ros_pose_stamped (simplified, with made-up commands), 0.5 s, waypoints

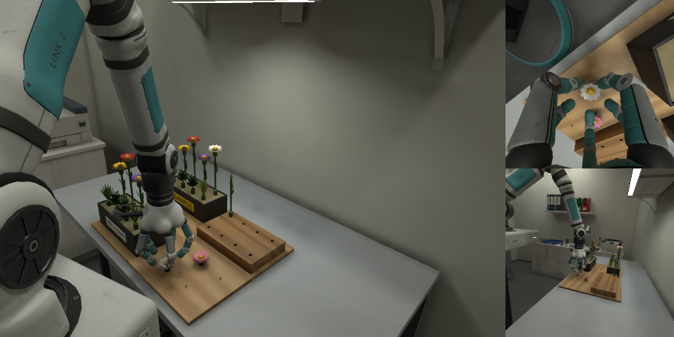R 452 154 65, 0 0 -100, 96 -27 0, 52, tips 0 -34 147, 32 -10 147, 20 27 147, -20 27 147, -32 -10 146. Camera -31 -311 589, 82 40 -41, 46 -89 4
pose: {position: {x: 0.4517, y: 0.1536, z: 0.0649}, orientation: {x: -0.797, y: -0.604, z: 0.001, w: 0.000}}
gripper: {position: 0.0519}
thumb: {thumb_x: 0.0000, thumb_y: -0.0340, thumb_z: 0.1468}
index: {index_x: 0.0323, index_y: -0.0105, index_z: 0.1468}
middle: {middle_x: 0.0200, middle_y: 0.0275, middle_z: 0.1469}
ring: {ring_x: -0.0200, ring_y: 0.0274, ring_z: 0.1467}
little: {little_x: -0.0323, little_y: -0.0105, little_z: 0.1464}

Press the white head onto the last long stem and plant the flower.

pose: {position: {x: 0.4530, y: 0.1539, z: 0.0440}, orientation: {x: -0.797, y: -0.604, z: 0.001, w: 0.000}}
gripper: {position: 0.0347}
thumb: {thumb_x: 0.0000, thumb_y: -0.0246, thumb_z: 0.1468}
index: {index_x: 0.0234, index_y: -0.0071, index_z: 0.1468}
middle: {middle_x: 0.0138, middle_y: 0.0199, middle_z: 0.1469}
ring: {ring_x: -0.0147, ring_y: 0.0204, ring_z: 0.1467}
little: {little_x: -0.0253, little_y: -0.0086, little_z: 0.1464}
